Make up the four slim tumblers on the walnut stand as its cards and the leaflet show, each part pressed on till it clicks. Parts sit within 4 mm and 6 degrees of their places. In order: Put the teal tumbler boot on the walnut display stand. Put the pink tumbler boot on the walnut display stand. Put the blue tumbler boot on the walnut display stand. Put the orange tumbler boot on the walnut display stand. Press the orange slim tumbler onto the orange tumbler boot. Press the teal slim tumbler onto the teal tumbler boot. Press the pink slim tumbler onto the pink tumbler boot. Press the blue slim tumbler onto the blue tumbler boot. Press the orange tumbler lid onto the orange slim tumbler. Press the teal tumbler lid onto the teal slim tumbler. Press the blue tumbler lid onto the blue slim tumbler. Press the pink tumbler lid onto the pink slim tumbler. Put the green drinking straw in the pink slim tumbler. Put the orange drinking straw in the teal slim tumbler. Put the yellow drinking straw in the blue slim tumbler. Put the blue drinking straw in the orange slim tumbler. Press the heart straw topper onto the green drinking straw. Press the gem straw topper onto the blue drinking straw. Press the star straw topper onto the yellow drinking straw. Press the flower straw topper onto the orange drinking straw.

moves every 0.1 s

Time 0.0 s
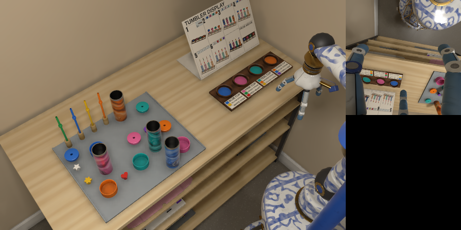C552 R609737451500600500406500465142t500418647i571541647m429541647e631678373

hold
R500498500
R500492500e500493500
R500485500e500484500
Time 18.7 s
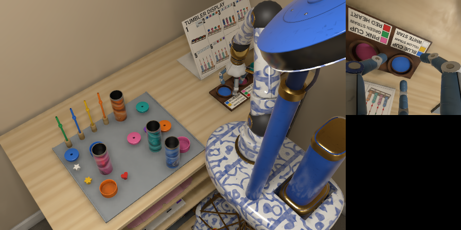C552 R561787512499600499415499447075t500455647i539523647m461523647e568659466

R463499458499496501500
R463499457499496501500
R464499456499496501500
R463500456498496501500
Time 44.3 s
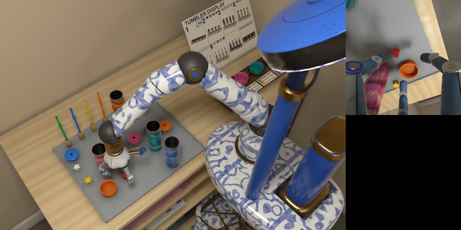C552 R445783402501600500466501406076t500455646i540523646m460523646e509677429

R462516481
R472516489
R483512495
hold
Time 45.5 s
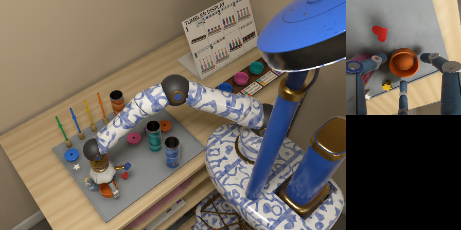C552 R433798396500600500467500406076t500455646i540523646m460523646e498694424

R501507500
hold
hold
Rt500505500i496497500m504498500
hold
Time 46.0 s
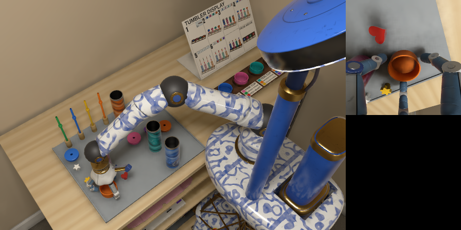C552 R433799396500600500467500406075t500455646i539523646m461523646e497694424

Rt500505500i496498500m504498500
Rt500505500i496498500m504498500
Rt500505500i496498500m504497500
Rt500505500i496498500m504497500
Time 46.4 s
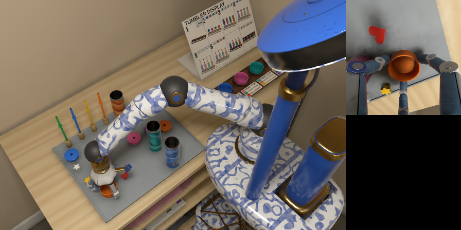C552 R433799396500600500467500406063t500462647i535520646m465520647e497694424

R500500500t500501500i499499500m501499500
Rt500504499i495497499m505497499
R500495499i494497499m506497499
R501485499t500505499i493496499
R506473498m506497499
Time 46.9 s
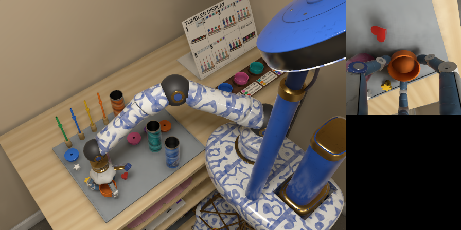C552 R433795396500600500467500406061t500463646i534519646m466520647e498693424

R514464497500501500500i494497499
R521460501500502500500
R527459510500503499500
R528461521500503499500
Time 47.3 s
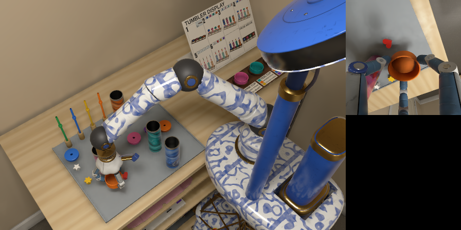C552 R443779398499600500463500407061t500463646i533520647m466520647e507679426

R525466533500502499500
R520472543500502499500
R515478550500503499500
R512482553500503499500
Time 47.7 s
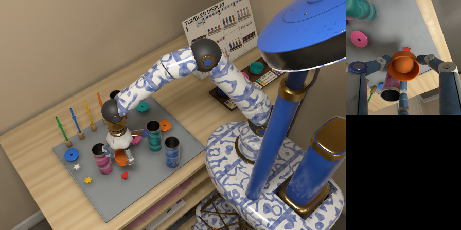C552 R450768417499600500460499408060t500464646i533519647m467520647e519667435

R510485554500502499500
R509488554500502499500
R509489555501503499500
R510491556501503499500
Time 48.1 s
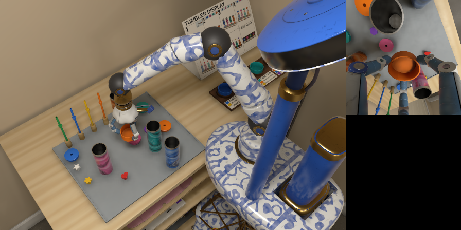C552 R454763440500600500457500410060t500464646i533519647m467520647e527664443

R510491555501503500500
R510492554500503500500
R512493555500503500500
R514495555
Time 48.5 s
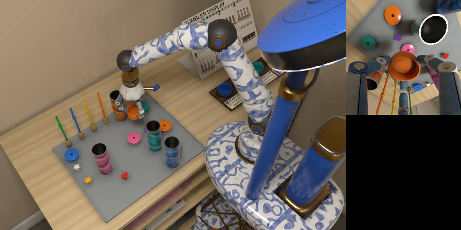C552 R458760460500600499453499412060t500464646i533519647m467520647e532663450

R516495554501502500500
R518496553501503499500
R519497552501503499500
R522498552500503500500i496496499m504496499
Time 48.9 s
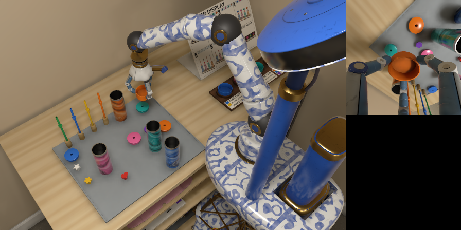C552 R467758485500600500450500413059t500464646i533519646m467520647e536664458

R525498550500503500500
R529499548501503500500
R531500546501503500500
R535501544
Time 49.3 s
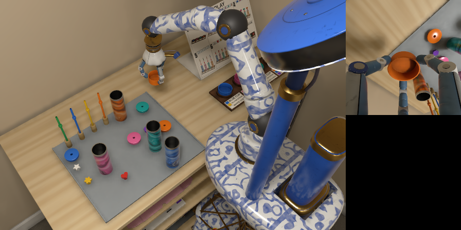C552 R479758506500600500446500416059t500464646i533519646m467519646e542664464

R539502541500502500500
R541504537500503500500
R544504535501503500500
R546505531501503499500
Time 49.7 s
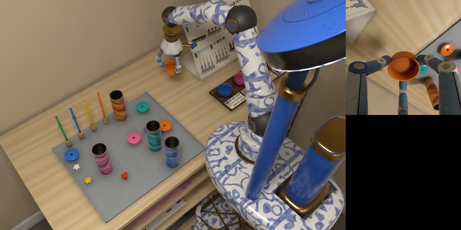C552 R497760521500600500443500418059t500464646i533519646m466518646e549664469

R548505529500503499500
R549505527500503500500
R550506525500503500500m505499499
R551507522
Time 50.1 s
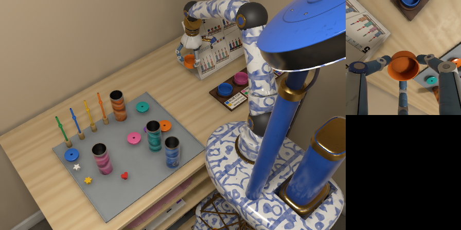C552 R518762532500600499440499420059t500464646i533518647m467518646e558664472

R551507521501502499500
R552508520501503499500
R553508518500503500500
R553508517500503500500
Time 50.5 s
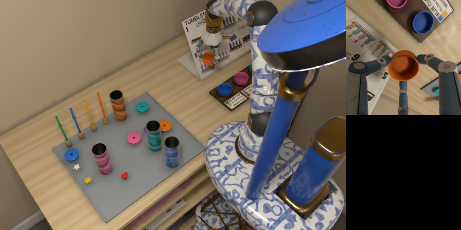C552 R540766541499600500437499422059t500464646i534518647m467519646e567664474

R553508517500503499500
R553508516500503499500
R553509515i494498499
R553509515501502500500
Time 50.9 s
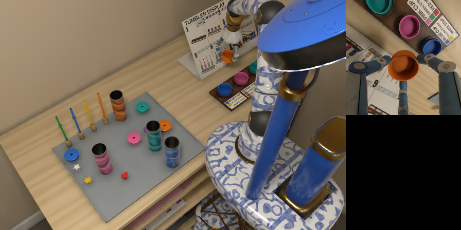C552 R562770547500600499434499424059t500464646i534518647m467519646e575666478

R553509515501503500500
R553509516500503500500
R553510516500503499500
R553510518501503499500e517516513
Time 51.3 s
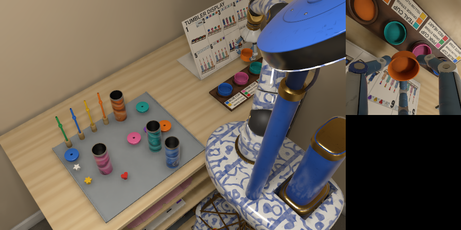C552 R585774554500600499431499428059t500464646i533519647m467519646e585671482

R551510519501503499500
R550511520501503500500
R550512522500503500500
R547513525
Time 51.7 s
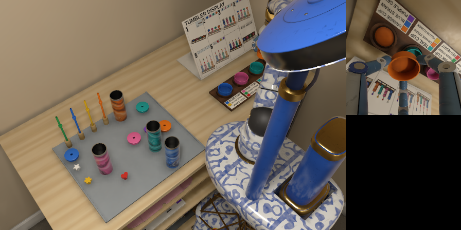C552 R604778562499600499428499430059t500464646i533519647m467519646e593682489

R543515526501502499500
R535517523501502499500
R523519518501502499500
R512516511
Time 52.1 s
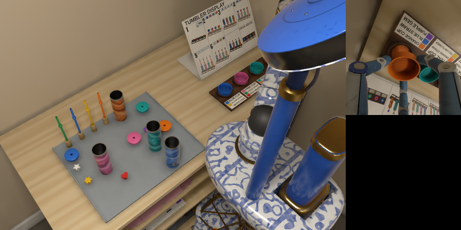C552 R619786572500600499426499432059t500464646i533519647m467519646e600698497

R504507505
R501501501
R500499500501500500500
hold
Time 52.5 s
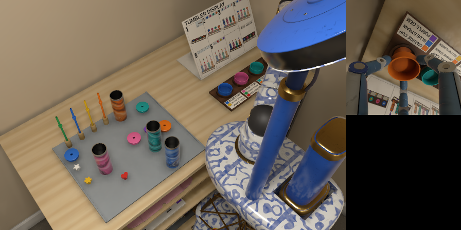C552 R620787573500600500426500432059t500464646i533519647m467519646e600700497

R499505501
R497516502
R497521503
R498519502
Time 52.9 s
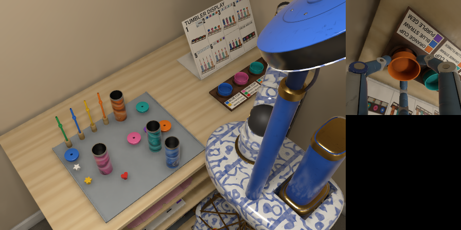C552 R619793574500600500426500432059t500464646i533519647m467520646e600703499

R499515501
R500513500
R500509501
R500505500
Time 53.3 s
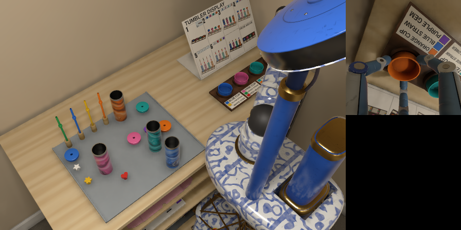C552 R619798574500600500426500432059t500464646i532519646m467520646e601706500

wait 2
Rt500502500i498498500m502498500
Rt500499500i500500501m501500500
Ri501501500m499501500
Rt500498500i502501500m498501500
Rt500498500i502502500m498501500
Rt500497500i503502500m498501500
Rt500493500i507504500m495503500
Ri508505500
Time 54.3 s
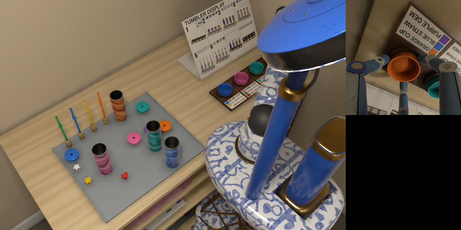C552 R619798574500600500426500432067t500459647i535520646m464521646e601706500

Ri508505500m497501500
Ri504503500
Ri499500500
Ri498499500
hold
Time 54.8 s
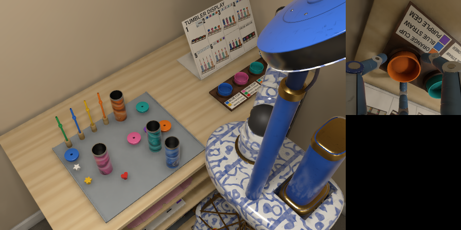C552 R619798574500600500426500432075t500455647i540524646m461523646e601706500

Ri499499500
hold
R500495500
R500486500
R498478498
R493475496
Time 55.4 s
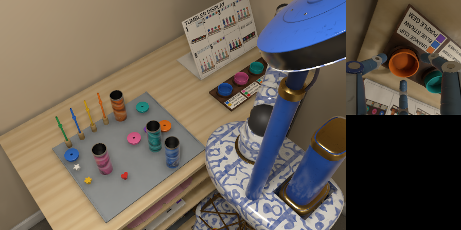C552 R618793574500600500426500432075t500455647i540523646m461522646e600703499

R483476492
R470480487
R459483481
R453487478
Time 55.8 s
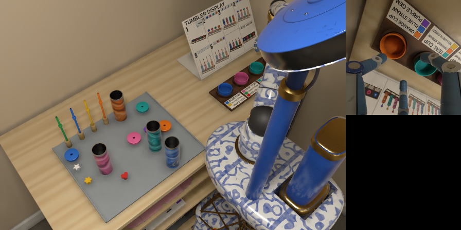C552 R607785568500600501426501432075t500455647i540523646m461522646e595689494

R451490477
R449492476
R448492476
R449492476
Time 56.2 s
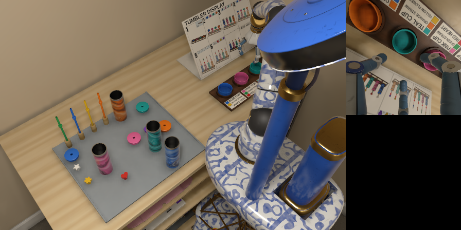C552 R589781559500600501426501432075t500455647i540523646m461522646e585677487

R450491476
R450491476
R450491477
R450491477
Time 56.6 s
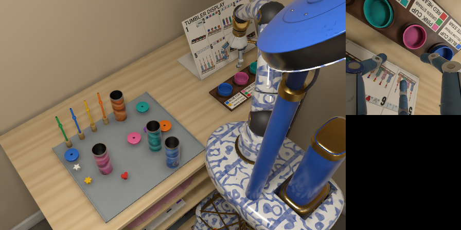C552 R565777548500600501426501432075t500455647i540523646m461522646e575669481

R450491477
R450491476
R449491476
R449491476
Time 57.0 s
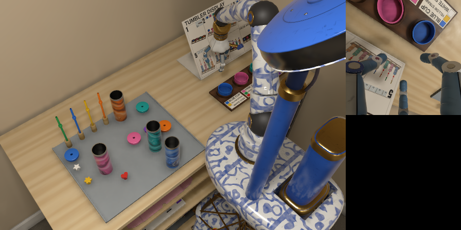C552 R543773538501600501426501432075t500455647i540523646m461522646e567664474

R450492476
R450492476
R450492477499500501500
R450492476
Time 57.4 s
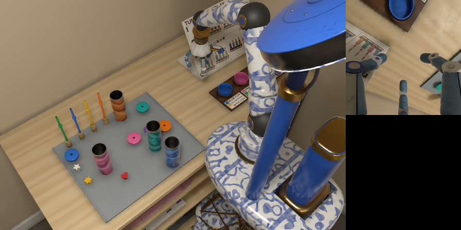C552 R522770528500600500426501432075t500455647i540523646m461522646e558662470

R450493476
R449493476
R450494476
R449493476
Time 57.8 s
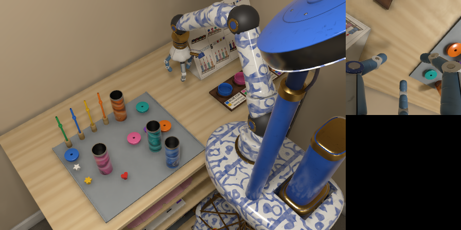C552 R501767517500600500426500432075t500455647i540523646m461522646e550663467

R450493476
R450493476
R450493476
R449493476
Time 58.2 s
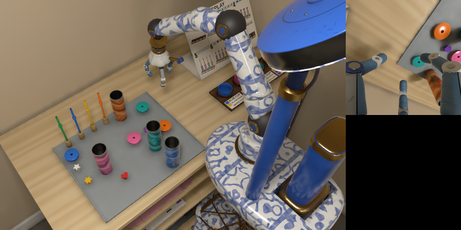C552 R482764508501600500426500432075t500455647i540523646m461522646e540666465

R450493476
R450492476
R451492476
R451492476
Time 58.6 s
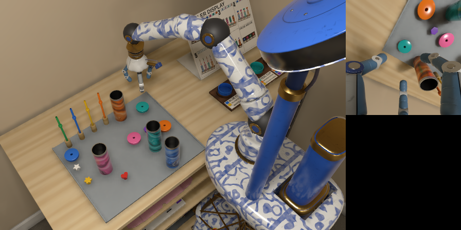C552 R458761497501600500426501432075t500455647i540523646m461522646e528673463

R452494477
R456496479
R465501483
R476507488
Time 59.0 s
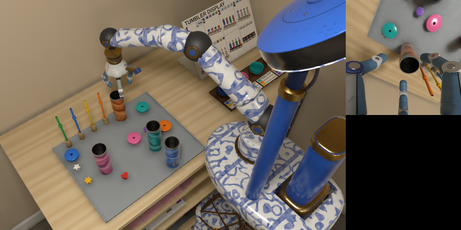C552 R440759488501600500426501432075t500455647i540523646m461522646e515683461

R487508494
R495504499
R499501500
hold
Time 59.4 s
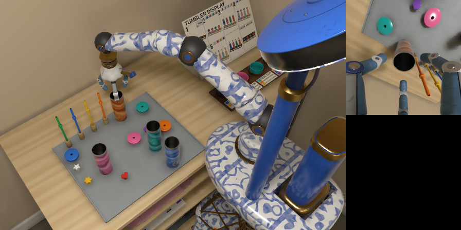C552 R436762486500600500426500432075t500455647i540523646m461522646e512686460

hold
R500512499
R499524498t500509498i489494498m511494498
R499529499t500502500i498499500m502499500
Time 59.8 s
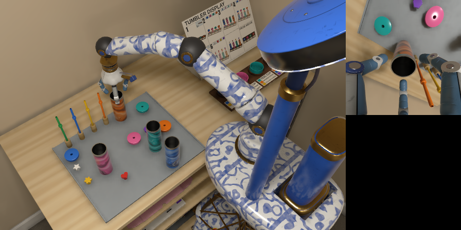C552 R436767486500600500426500432071t500456646i538522646m463521646e511687461

R499524500t500506499i493496499m508496499
R500514500t500498501i502501501m497502501
hold
hold
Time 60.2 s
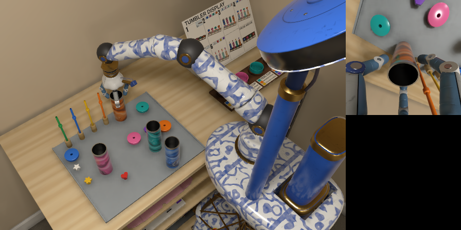C552 R436773486500600500426500432067t500458646i535521646m465521646e510689461

hold
R500500500t500503500i498499500m502498500
Rt500505500i496497500m504497500
Rt500505500
Rt500505500i496498500m504498500
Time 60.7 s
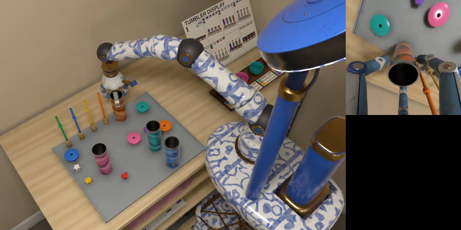C552 R436773486500600500426500432060t500462647i533519646m467519647e510689461

Rt500505500i496498500m505498500
Rt500505500i496498500m505498500
Rt500501500i499500500m501500500
Rt500512496i485491495m515491495
Rt500524490i470483485m529483485
Rt500533485i461477476m539477476
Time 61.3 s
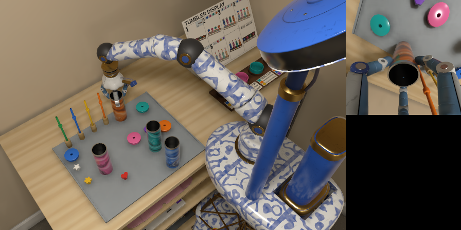C552 R436773486500600500426500432051t500467646i529517646m471517646e510689461

R501498500t500531485
R501489500i463478477
R504479501t500530486
R512476505
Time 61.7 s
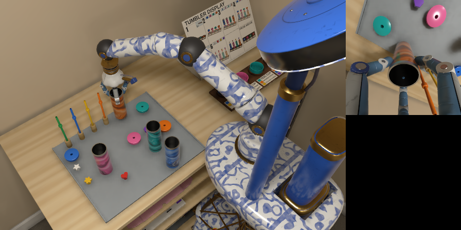C552 R437768486500600500426500432051t500468646i529517646m471517646e512687461

R523477511
R536482518
R546487522
R552492524
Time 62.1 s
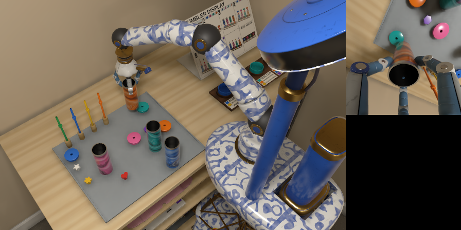C552 R453762494499600500426500432051t500468646i529517646m471517646e523676463

R552494525
R552495525
R552496525e528481500
R553496525
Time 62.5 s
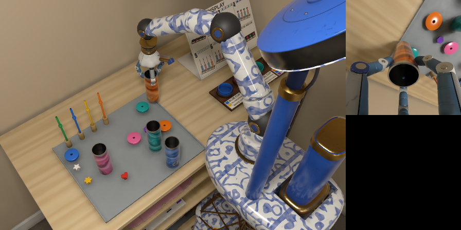C552 R475760505499600500426500432051t500468646i529517646m471517646e537666464

R552495524
R552495525
R552495525
R552496525
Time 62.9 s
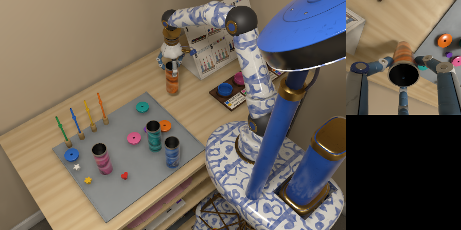C552 R497759515499600500426499432051t500468646i529517646m471517646e548661463

R551496525
R552496525
R553496525500500499500
R552496524
